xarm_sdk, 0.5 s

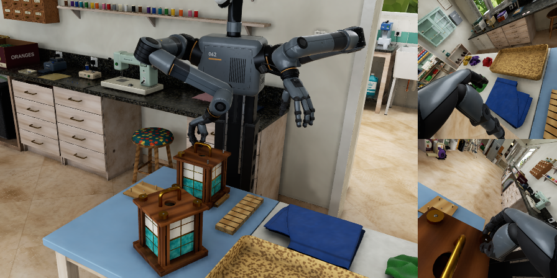R 361 -40 199, 1 1 -100, -37 -93 -1, 18, tips 16 30 123, 25 64 125, 6 64 124, -13 40 59. L 452 337 390, 0 -1 -100, -71 -70 1, 96, tips 17 13 122, 29 -106 123, 6 -107 125, -18 -107 121. Base. Camera 1789 485 824, -88 -29 -37, -33 94 3
right.set_servo_cartesian([361.1, -40.1, 199.5, -179.5, -0.3, -21.7])
right.set_gripper_position(156)
right.move_thumb(16.3, 30.2, 122.8)
right.move_index(25.1, 64.3, 124.5)
right.move_middle(5.6, 64.4, 123.9)
right.move_ring(-13.3, 40.3, 59.4)
left.set_servo_cartesian([452.0, 336.6, 389.5, 179.5, -0.4, -45.5])
left.set_gripper_position(850)
left.move_thumb(16.9, 12.7, 121.9)
left.move_index(29.1, -106.0, 123.5)
left.move_middle(5.6, -106.9, 124.6)
left.move_ring(-18.0, -107.0, 121.0)
base.move(0.0, 0.0, 0.0)

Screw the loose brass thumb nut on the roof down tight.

right.set_servo_cartesian([361.2, -39.9, 199.4, -179.6, -0.4, -42.7])
right.set_gripper_position(22)
right.move_thumb(20.3, 55.2, 112.8)
right.move_index(24.1, 50.3, 119.5)
right.move_middle(5.6, 51.3, 118.9)
right.move_ring(-13.2, 41.3, 57.0)
left.set_servo_cartesian([451.4, 336.1, 389.6, 179.5, -0.4, -45.5])
left.move_thumb(16.8, 12.6, 122.0)
